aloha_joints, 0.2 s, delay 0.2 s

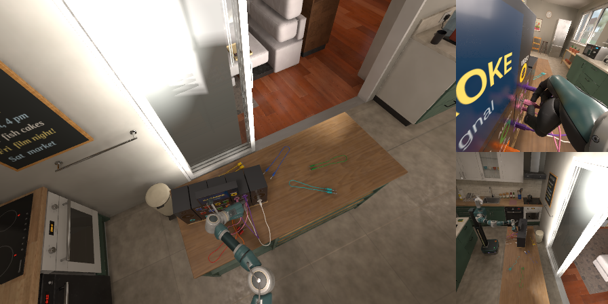R joints 95 35 -104 59 -140 93 -47, 732 -402 1064, 44 -33 -83, -19 -94 28, 0, tips 18 35 106, 19 55 108, 7 45 63, -10 43 56, -22 42 51. Torso joints 707. Base. Camera 350 -352 2213, 53 -9 -84, -39 -91 -14
[1.665, 0.609, -1.817, 1.038, -2.446, 1.619, -0.813, 0.00, 0.018, 0.035, 0.106, 0.019, 0.055, 0.108, 0.007, 0.045, 0.063, -0.010, 0.043, 0.056, -0.022, 0.042, 0.051, 0.707, 0.000, 0.000, 0.000]

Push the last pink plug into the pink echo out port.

[1.665, 0.620, -1.816, 1.060, -2.465, 1.612, -0.772, 0.00, 0.021, 0.059, 0.090, 0.024, 0.032, 0.091, 0.007, 0.044, 0.063, -0.010, 0.043, 0.055, -0.021, 0.041, 0.051, 0.707, 0.000, 0.000, 0.000]
